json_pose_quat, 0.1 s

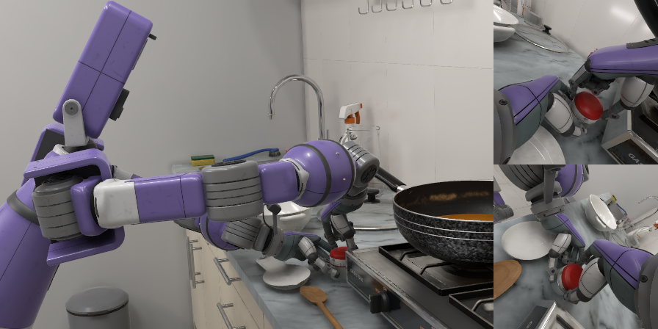R 625 -129 54, 18 -6 -98, -16 98 -9, 36, tips 15 12 124, 14 82 125, 6 44 71, -10 40 63. L 617 -121 21, 63 -58 -52, -64 -77 9, 34, tips 15 -13 125, 18 -82 126, 6 -43 70, -10 -40 62. Camera 159 -1397 505, 21 96 -18, 97 -22 -6
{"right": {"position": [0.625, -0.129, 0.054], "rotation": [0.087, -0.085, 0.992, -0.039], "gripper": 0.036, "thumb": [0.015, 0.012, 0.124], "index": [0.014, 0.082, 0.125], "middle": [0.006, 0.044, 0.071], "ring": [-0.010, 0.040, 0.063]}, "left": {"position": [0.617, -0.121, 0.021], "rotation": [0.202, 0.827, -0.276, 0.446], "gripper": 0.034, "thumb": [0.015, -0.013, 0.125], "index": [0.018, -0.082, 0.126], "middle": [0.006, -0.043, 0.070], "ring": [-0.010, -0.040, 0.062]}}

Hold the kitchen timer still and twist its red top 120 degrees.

{"right": {"position": [0.625, -0.128, 0.054], "rotation": [0.080, -0.037, 0.995, -0.047], "gripper": 0.021, "thumb": [0.019, 0.055, 0.111], "index": [0.020, 0.039, 0.111], "middle": [0.006, 0.044, 0.068], "ring": [-0.010, 0.040, 0.060]}, "left": {"gripper": 0.019, "thumb": [0.019, -0.051, 0.114], "index": [0.020, -0.045, 0.115], "middle": [0.006, -0.043, 0.067], "ring": [-0.010, -0.040, 0.059]}}
